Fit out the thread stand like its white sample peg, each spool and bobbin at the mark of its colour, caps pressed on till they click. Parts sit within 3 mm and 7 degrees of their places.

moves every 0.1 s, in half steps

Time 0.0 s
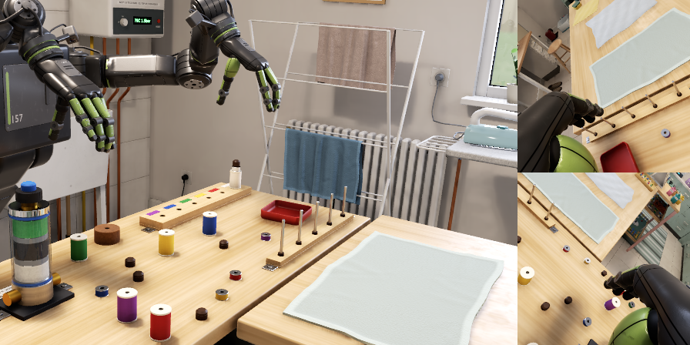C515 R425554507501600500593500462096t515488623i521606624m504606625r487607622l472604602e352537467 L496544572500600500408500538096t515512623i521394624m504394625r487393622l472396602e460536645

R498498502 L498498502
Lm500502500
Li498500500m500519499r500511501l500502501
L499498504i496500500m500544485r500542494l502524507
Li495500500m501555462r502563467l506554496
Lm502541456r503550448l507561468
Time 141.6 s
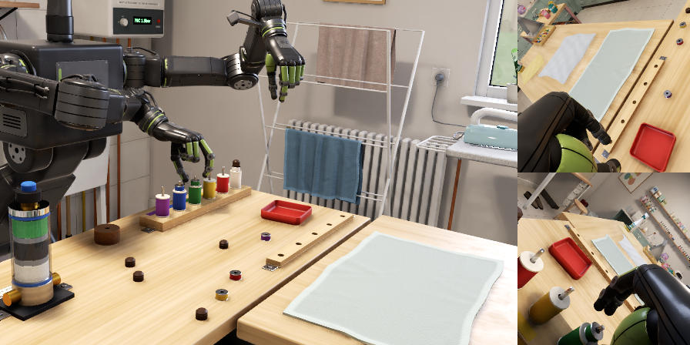C515 R468591591530593478592466481037t515519625i523569625m506572626r490541558l478541553e419544531 L515543607501600499451501587008t515470625i516436626m506457574r490460566l479461559e490540688

R499448492502502500500r500500503e493470493
R501436480504506503500r500500502l500500502e488462486
R507434455506510503500r500500502e471462463
R513442427507512505500r500500502e455470449
R518460410507510505500r500500502l500500502
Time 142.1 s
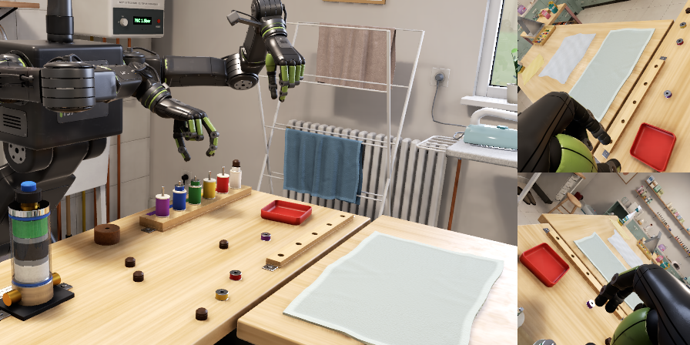C515 R470575582527594480591469474043t515518624i524575626m506576625r490541564l478540557e412535524 L515543607501600499451501587008t515470625i516436626m506457574r490460566l479461559e490540688

R519474404507510505500r500500502
R519486402505510505500
R519494402505510505500r500499501l501499501
R519502402507512505500
R519506400507512505500e451508466
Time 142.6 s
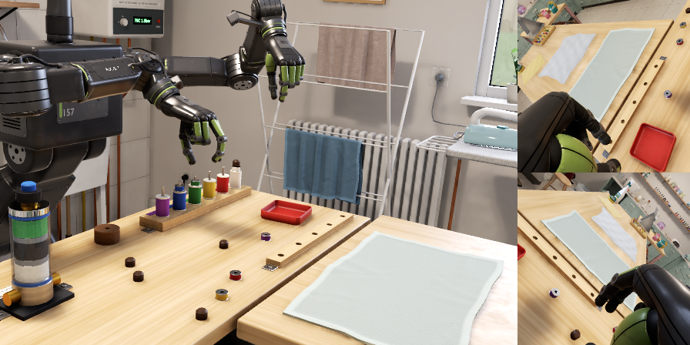C515 R476572556520597484590476463043t515518624i524575626m506576625r490540566l479539560e397536511 L515543607501600499451501587008t515470625i516436626m506457574r490460566l479461559e490540688

R519510400505510505500e459506476
R519512402505510505500e463510478
R517516403505512505500e470512483
R519518404506512503500
R519524404505510505500
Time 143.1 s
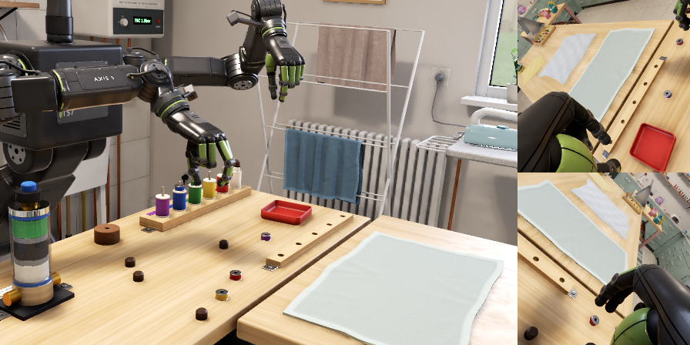C515 R481576529514598489587483453043t515518624i524575626m506576625r490540566l479539560e387539505 L515543607501600499451501587008t515470625i516436626m506457574r490460566l479461559e490540688

R518524406505510505500
R516526405506512503500
R518530408506512503500
R518534410507510505500
R517538414507510505500e517514509
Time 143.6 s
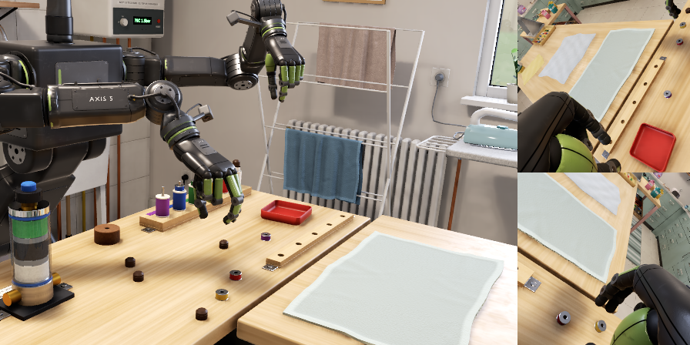C515 R486585503508600494582490444043t515518624i524575626m506576625r490540566l479539560e387543505 L515543607501600499451501587008t515470625i516436626m506457574r490460566l479461559e490540688

R517542418505512505500e525510512
R514546423503512505500
R509548439505510505500
R509542455506510503500
R504538472504508503500
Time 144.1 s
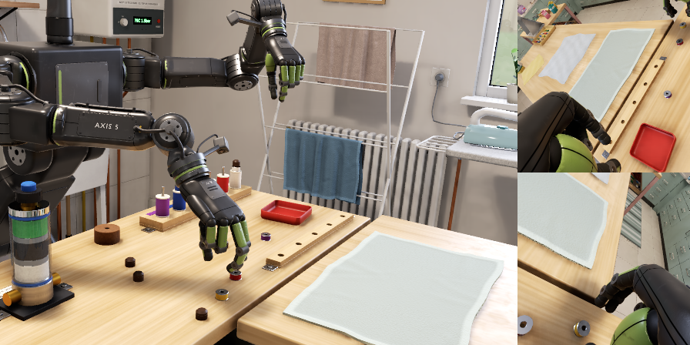C515 R490598484502600500576498435043t515518624i524575626m506576625r490540566l479539560e393548509 L515543607501600499451501587008t515470625i516436626m506457574r490460566l479461559e490540688

R502530488502506502500
R501516496
hold
hold
R496496501
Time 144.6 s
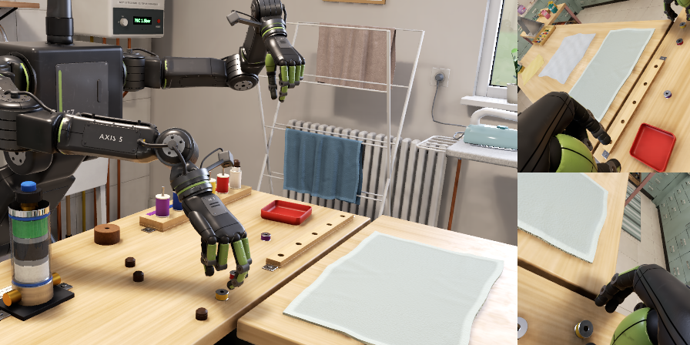C515 R491602483501600501575500433043t515518624i524575626m506576625r490540566l479539560e396550510 L515543607501600499451501587008t515470625i516436626m506457574r490460566l479461559e490540688

hold
R498500502t500505500i500494500m500495500
R498510502
R497522504t500505500i500494500m500495500
R498526502t500505500i500493500m500495500
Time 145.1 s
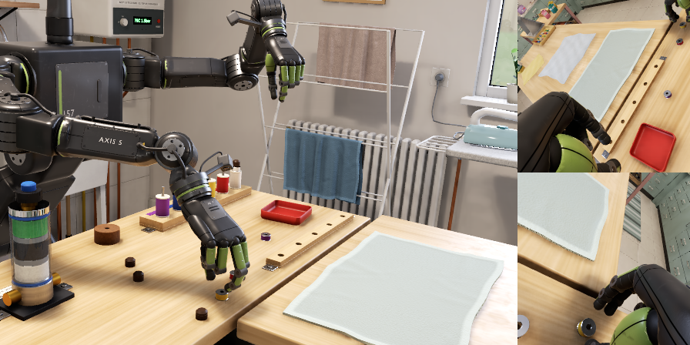C515 R491604483501600501575500433034t515522625i524570626m506571625r490540566l479539560e395551510 L515543607501600499451501587008t515470625i516436626m506457574r490460566l479461559e490540688

R498526502t500505500i500494500m500495500
R498518502t500505500i500493500m500495500
R498510502t500505500i500493500m500495500
Rt500505500i500493500m500495500
Rt500505500i500493499m500495500
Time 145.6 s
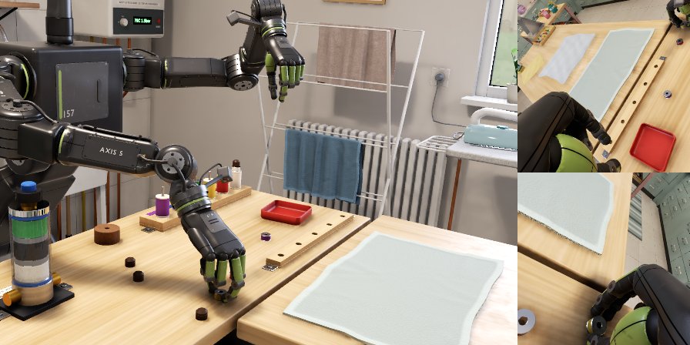C515 R491610483501600501574500433017t515529625i524560626m506563625r490540566l479539560e396554511 L515543607501600499451501587008t515470625i516436626m506457574r490460566l479461559e490540688

Rt500500499i500499499m500495500
Rm500495500
Rt501504499i499497499m500499499
Rt501511498i499494499m500499499r500500499l500500499
Rt501514497i499493498m500498498r500500497l500500497
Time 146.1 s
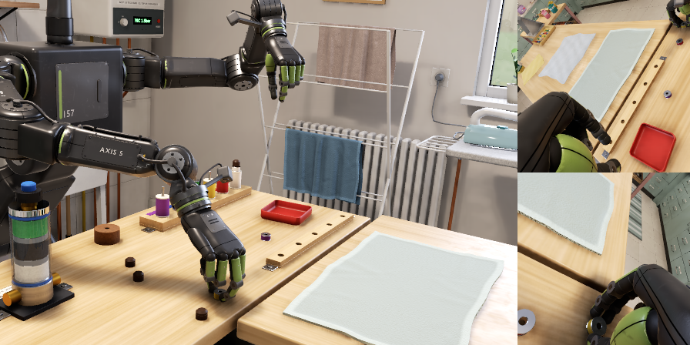C515 R491610483501600501574500433016t515528624i524558626m506560625r490540566l479539560e396554511 L515543607501600499451501587008t515470625i516436626m506457574r490460566l479461559e490540688

R498494502m500496498l501500497
R497482506500498500500t501511498i498493498r500500497
R496466514500494500500r500500497l501501497
R492458537500492500500
R491458561500490500500t502511497r500500497l500500498e481476489
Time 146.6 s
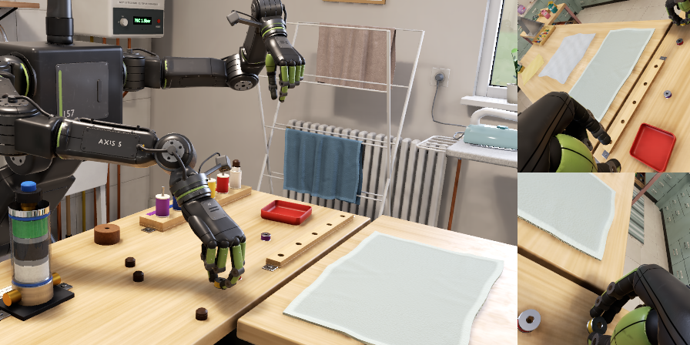C515 R491605485501600501576500435014t514530625i524558626m507560625r490540562l479540555e394551509 L515543607501600499451501587008t515470625i516436626m506457574r490460566l479461559e490540688

R488460581502488500500r500500497l500500498e485478490
R486462591502488500500t502513496i499492497m499495498l500500498e489484492
R485468599500488500500t502514496i499491497m499494498r500501498l500501498e493484495
R485470599500490500500t503515496
R485474601500490500500i498491497r499501499l500501499
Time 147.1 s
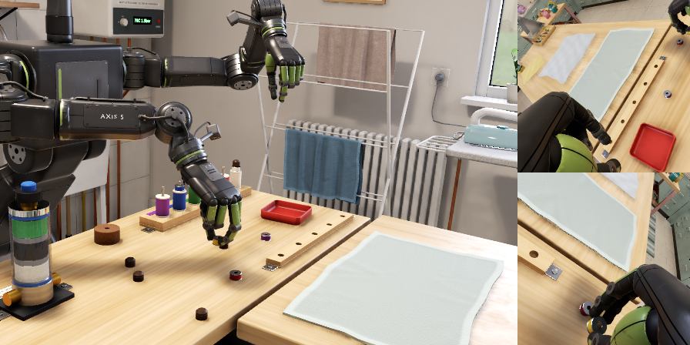C515 R487595509502600501583499444013t514531625i525558626m506560625r491540558l479540552e390546507 L515543607501600499451501587008t515470625i516436626m506457574r490460566l479461559e490540688

R486476603502488500500r499501499l500501499
R486476603502488502500t502514496
R485476601500488502500
R485478601500488500500r500502499e528488516
R484480603502488500500e532484519
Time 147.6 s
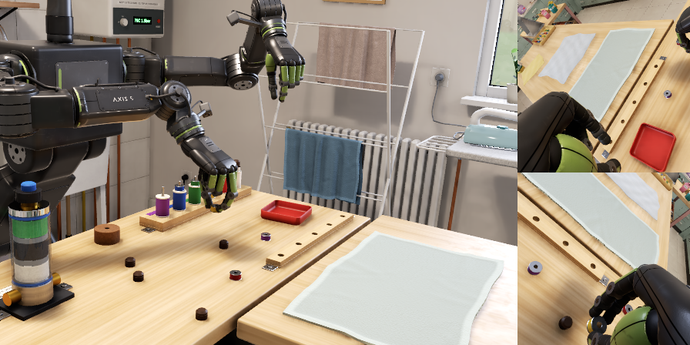C515 R484589539501600500589499454013t514531625i525558626m506560625r490542557l478541551e395544510 L515543607501600499451501587008t515470625i516436626m506457574r490460566l479461559e490540688

R484482603502488500500
R484482603500488500500
R484484603500490500500
R484486603500490500500
R484486603500488500500e546490541
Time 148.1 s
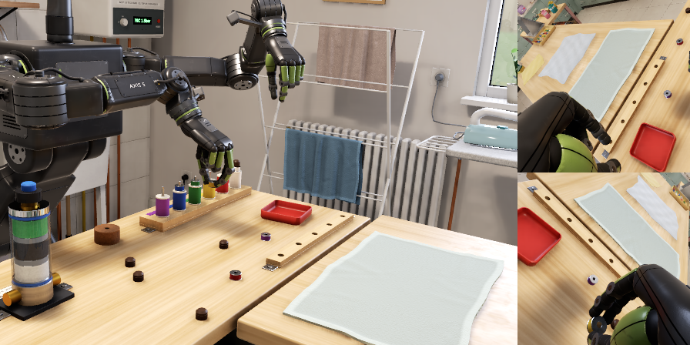C515 R480585568501600500593499464013t514531625i525558626m506560625r490543556l478541551e406541518 L515543607501600499451501587008t515470625i516436626m506457574r490460566l479461559e490540688

R483486601502488500500e544486545
R483490599502488500500
R483494597500488502500
R487490587500488500500
R487500571500490500500
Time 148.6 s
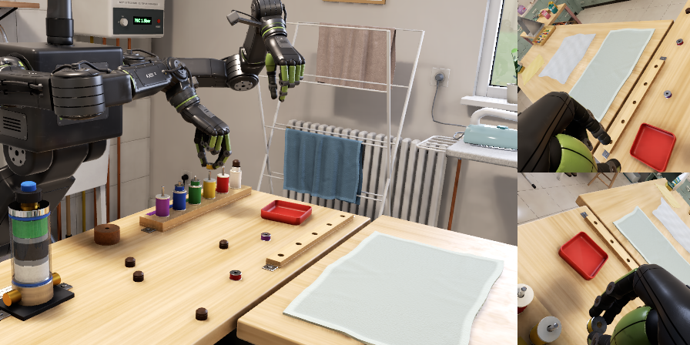C515 R477583594500600500597500475013t514531625i525558626m506560625r490543556l478541551e418539531 L515543607501600499451501587008t515470625i516436626m506457574r490460566l479461559e490540687

R490506551500492500500
R493510533500492500500
R496508516
hold
R496498499
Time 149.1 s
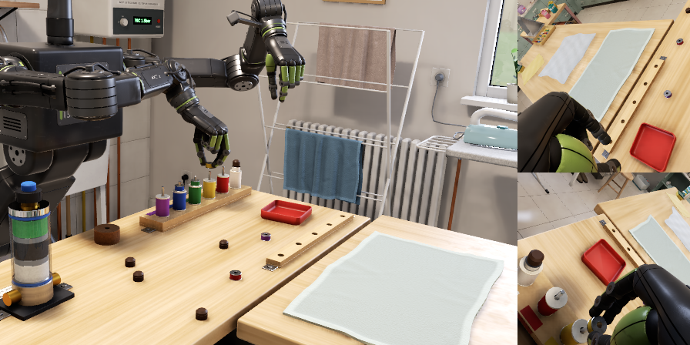C515 R475585602500600500598500480013t514531625i525558626m506560625r490543556l478541551e422540536 L515543607501600499451501587008t515470625i516436626m506457574r490460566l479461559e490541687

hold
hold
R498502500
R498508500
R498510500
R498508500i497490496
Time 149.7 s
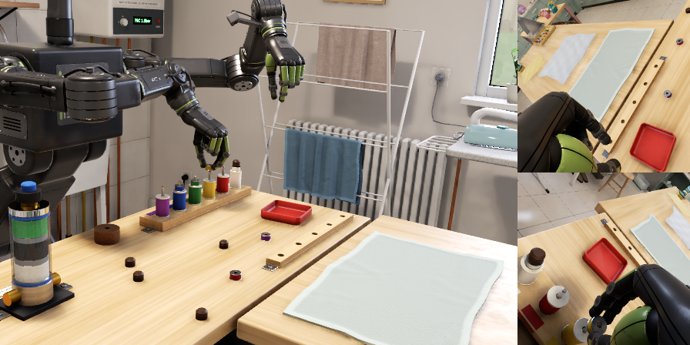C515 R476587603500600500598500480013t514531625i525558626m506560625r490543556l478541551e422541536 L515543607501600499451501587008t515470625i516436626m506457574r490460566l479461559e490541687

R498508500
R498508500
R496510497
R496514497
R498516500
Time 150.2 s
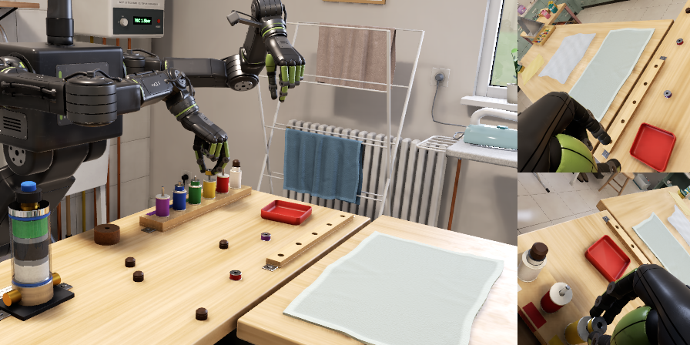C515 R476590602500600500598500480013t514531625i524558626m506560625r490543556l478541551e422543536 L515543607501600499451501587008t515470625i516436626m506457574r490460566l479461559e490541687

R498514500
R498508500
R496502499
R496500499
hold
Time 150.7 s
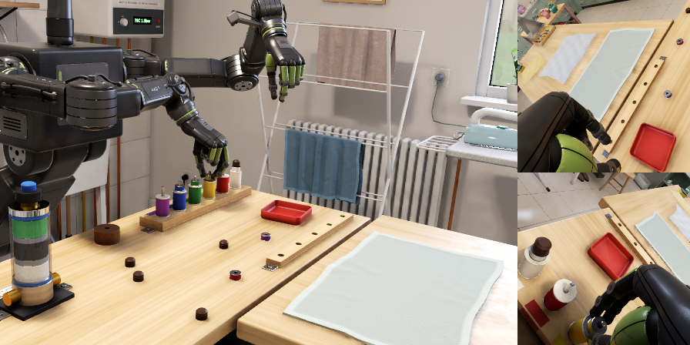C515 R476593603500600500598500480013t514531625i524558626m506560625r490543556l478541551e422545536 L515543607501600499451501587008t515470625i516436626m506457574r490460566l479461559e490541687

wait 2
R498496500t501507498i499495498m500497499
R498494500t499500500i500499500m500499500
Rt500498500i500502500m500502500
R496494499t500496500i500504500m500505500
R496482499t501491499i501513499m500511499r500499502l500499501
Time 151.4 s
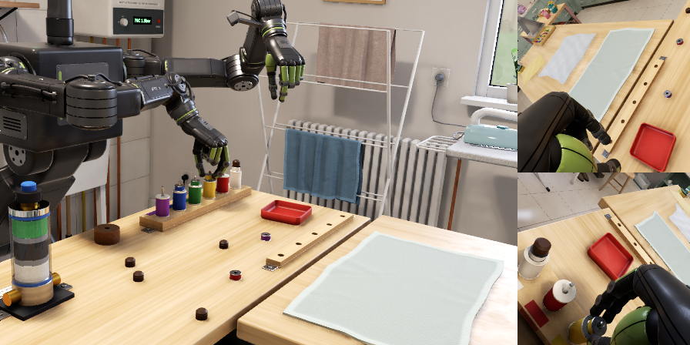C515 R476592603500600500598500480018t514528625i524560626m506562625r490543556l478541551e422544536 L515543607501600499451501587008t515470625i516436626m506457574r490460566l479461559e490541687

R498468498t501487499i499518499m500515500r500498504l501497503
R499448492500502498500t501492500i499513500m500511500r500499503l500498505
R501436480i499505500m500505500r500499506
R507438455500504500500t500501500l500500502e482464475
R513450429r500499505l501500502
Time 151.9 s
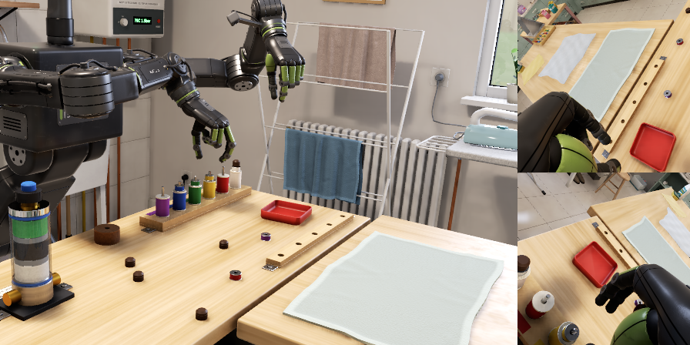C515 R477579598500600500598500478043t515518624i524576625m506575625r490541563l478539556e419537533 L515543607501600499451501587008t515470625i516436626m506457574r490460566l479461559e490540687

R515468411502504500500r500500502
R517486403502504500500r500500502l501500502
R517500401500504500500l500500502
R517506403500504500500
R516512405500504500500
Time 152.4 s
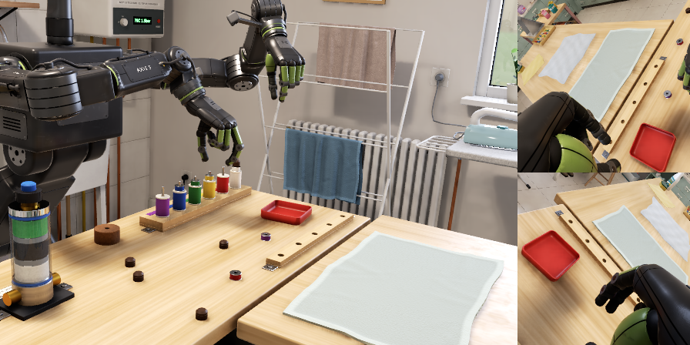C515 R482576572500600501597500474042t515518624i524575625m506575625r490540566l479539559e408538519 L515543607501600499451501587008t515470625i516436626m506457574r490460566l479461559e490541687

R516516405498506500500e463514466
R516520405e464510470
R516522405500504498500
R516524405500504498500
R516526407500504498500
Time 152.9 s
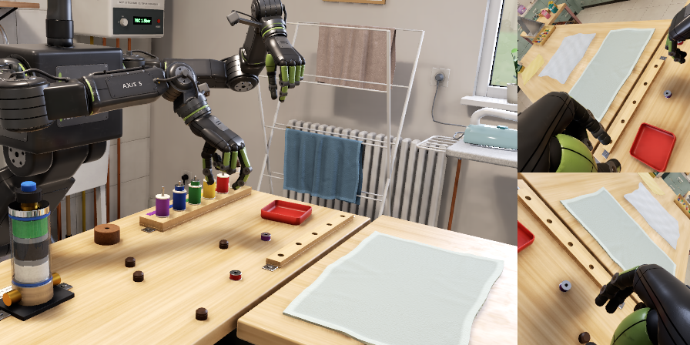C515 R486581549501600501596500471042t515518624i524575625m506575625r490540566l478539559e398543512 L515543607501600499451501587008t515470625i516436626m506457574r490460566l479461559e490541687

R516530409500504500500
R516530409500506500500
R516532409
R514534409498504498500e491514495
R513536413498504498500
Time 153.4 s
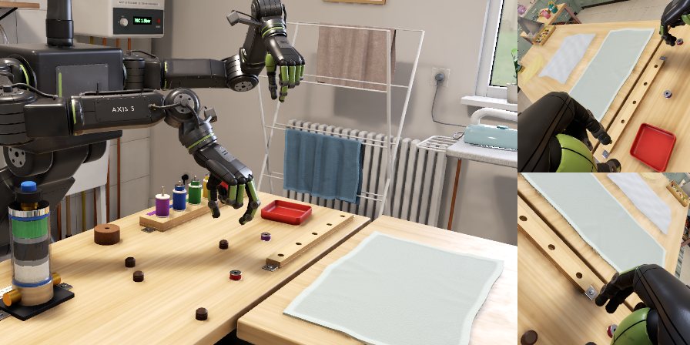C515 R492591521501600501594500467042t515518624i524575625m506575625r490540566l478539559e394548509 L515543607501600499451501587008t515470625i516436626m506457574r490460566l479461559e490541687

R514536421500504500500
R512536433500504500500
R510530447498504498500
R506526462498504498500
R502520476
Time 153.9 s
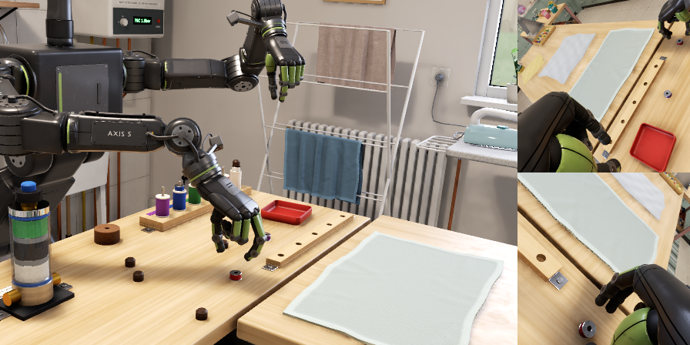C515 R496600504501600501593499463042t515518624i524575625m506575625r490540566l478539559e395552510 L515543607501600499451501587008t515470625i516436626m506457574r490460566l479461559e490541687

R500512490500502500500
R498502498
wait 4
R498496500
hold
R498496502
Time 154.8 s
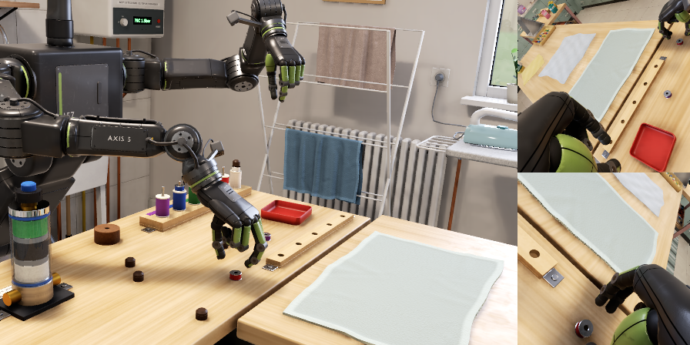C515 R496602503501600501593499462042t515518624i524575625m506575625r490540566l478539559e396553510 L515543607501600499451501587008t515470625i516436626m506457574r490460566l479461559e490541687

hold
hold
R498512502t500505500i500495500m501496500
R498524502
R498528502i500495500m500496500
R498526500t500504500i500495500m500496500
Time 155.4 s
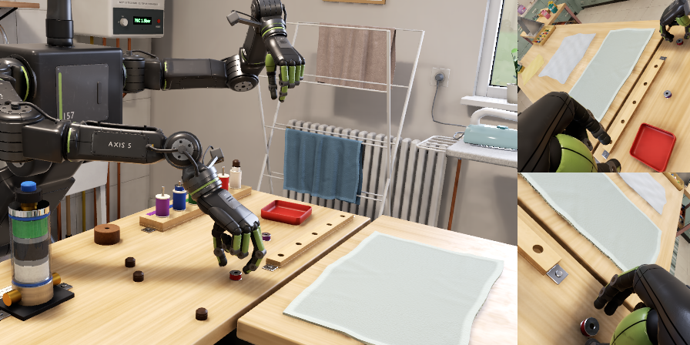C515 R496606503501600501593499462033t515523624i524571625m507572625r490540566l478539559e396555511 L515543607501600499451501587008t515470625i516436626m506457574r490460566l479461559e490541687

R498520502i500495500m500496500
R498510502t500503500i500495500m500496500
Rt500504500i500495500m500496500
Rt500504500i500495500m500496500
Rt500504500i500495500m500496500
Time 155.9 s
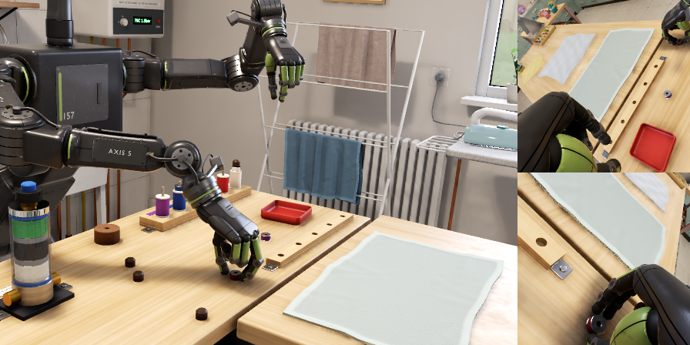C515 R496609503501600501593499462022t515527624i524564625m506566625r490540566l478539559e396557511 L515543607501600499451501587008t515470625i516436626m506457574r490460566l479461559e490541687

Rt500504500i500495500m500496500
Rt500499500i500499500m500496500
Rm500496500
Rt500502500i500498500m500501500
R498496502500498500500t501509498i499496499m500500499r500500499
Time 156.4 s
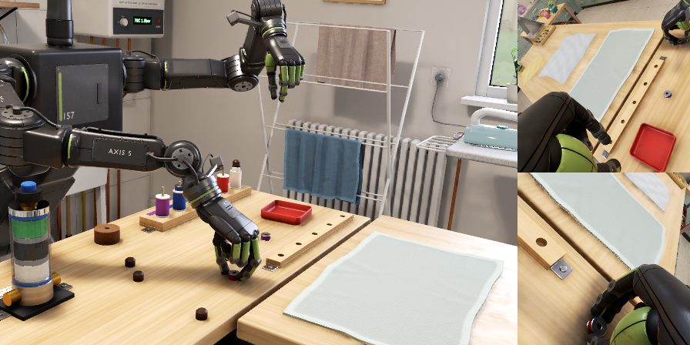C515 R496609503501600501593499462018t515528625i524560626m506561625r490540566l478539559e396557511 L515543607501600499451501587008t515470625i516436626m506457574r490460566l479461559e490541687

R497484506500496500500t501510498i499495499m500499499r500500497l501501498
R496468512500494500500t501507498e500480498
R493458531500492500500t501507498i499495498m500497499r500500497l501501497
R492456553500490500500t501508498i499494498m500496499r500500497
R489462573500488500500r500500497l500500498
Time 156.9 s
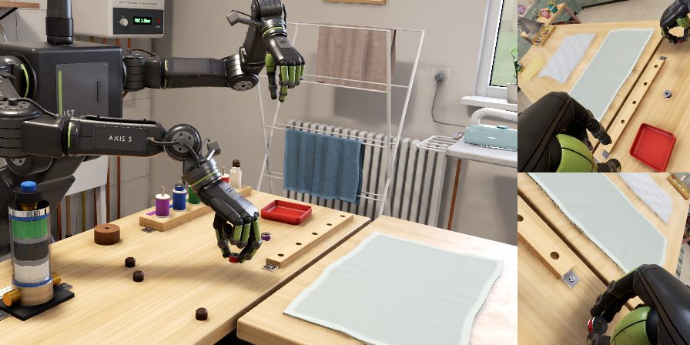C515 R495603508501600501595499468015t515531624i524559626m507562625r490540563l479540556e395553510 L515543607501600499451501587008t515470625i516436626m506457574r490460566l479461559e490540688

R489462585500488500500t501509498r500500497l500500498
R488466593500490500500r500500497l500500498
R488470595500490500500t501510497l500501498
R488472595500488500500t501511497i499494498m499495498r500501497l500501498e515486508
R486474595500488500500t501512497i499493498l500501498e521480511
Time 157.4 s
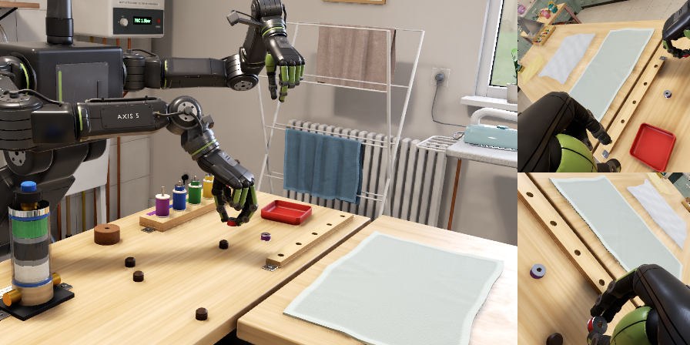C515 R493594532501600501597499478014t515531624i524559626m507561625r490540559l479541553e396549511 L515543607501600499451501587008t515470625i516436626m506457574r490460566l479461559e490541688

R485476597502488500500
R485478597502488500500r499501499l500501499
R487478597500488500500
R487480597500488500500
R487480597500488500500r500502499
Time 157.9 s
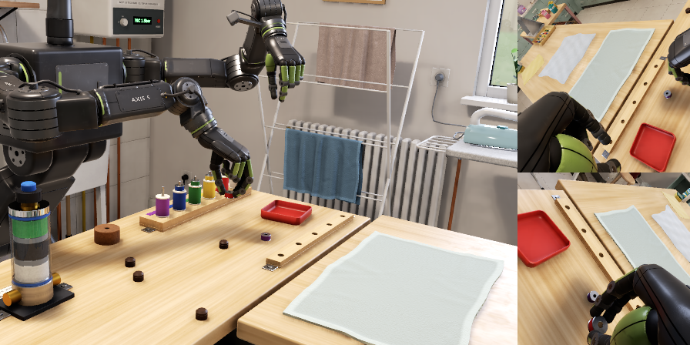C515 R489588561501600501599499490013t515532624i524559626m506561625r490542556l478542551e404546516 L515543607501600499451501587008t515470625i516436626m506457574r490460566l479461559e490541687

R485482597500490502500
R485484597502490500500e541484539
R485484597502488500500
R486486595500488500500
R485488597500488500500
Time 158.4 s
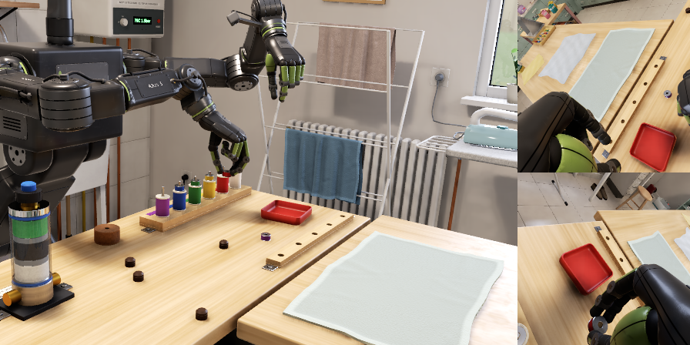C515 R486584588500600501600500500013t515532624i524559626m506561625r490543556l478542551e415543526 L515543607501600499451501587008t515470625i516436626m506457574r490460566l479461559e490541687

R486490595500488500500
R486492591500488500500
R488496579502488500500
R488500565502490500500
R491504545500492498500e514496526
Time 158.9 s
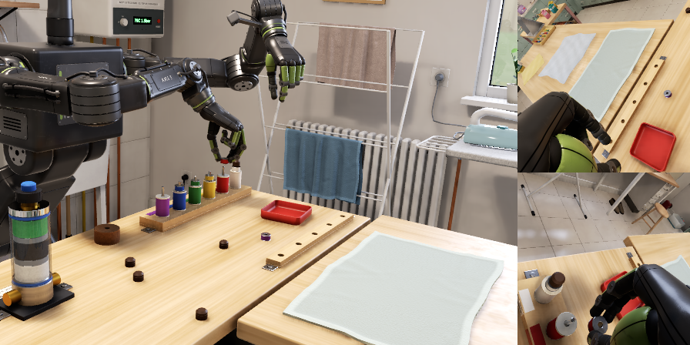C515 R484584611500600501599500511013t515532624i524559626m506561625r490543556l478542551e423543539 L515543607501600499451501587008t515470625i516436626m506457574r490460566l479461559e490540687

R494508529500494498500e511486522
R496506514e506488513
hold
R496498499
hold
hold
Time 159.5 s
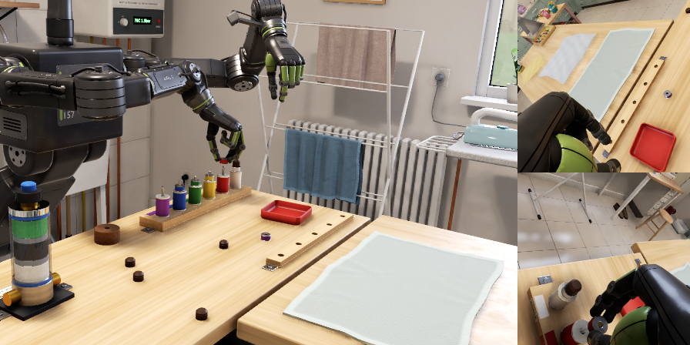C515 R483585615500600501599500514013t515532624i524559626m506561625r490543556l478542551e425541541 L515543607501600499451501587008t515470625i516436626m506457574r490460566l479461559e490541687

R496504501
R496510501
R496510501
R498508500
R498506500
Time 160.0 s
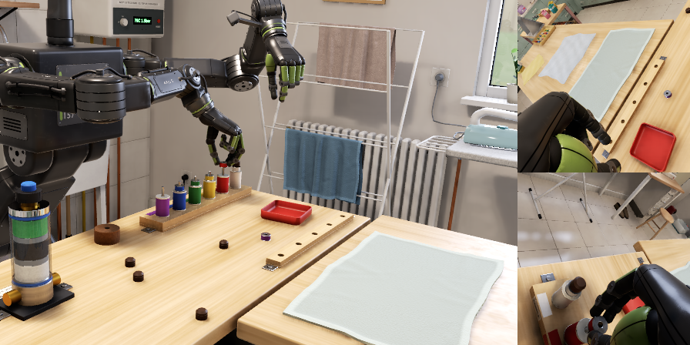C515 R483588615500600501599500514013t515532624i524559626m506561625r490543556l478542551e425542541 L515543607501600499451501587008t515470625i516436626m506457574r490460566l479461559e490541687

R498508500
R496510499
R496514499
R496516499
R498514500t500511497i498493497
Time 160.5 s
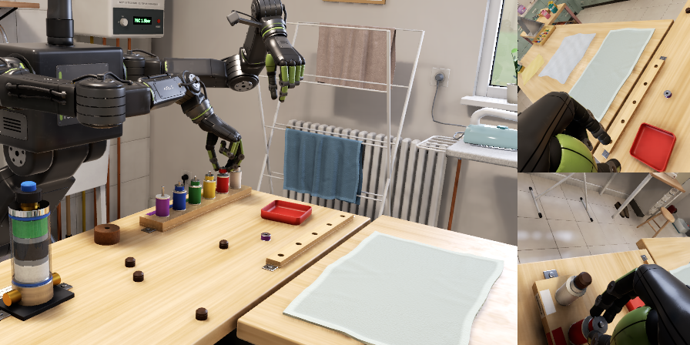C515 R483592615500600501599500514013t515532624i524559626m506561625r490543556l478542551e425544541 L515543607501600499451501587008t515470625i516436626m506457574r490460566l479461559e490541687

R498508500
hold
R496500499
hold
hold
hold
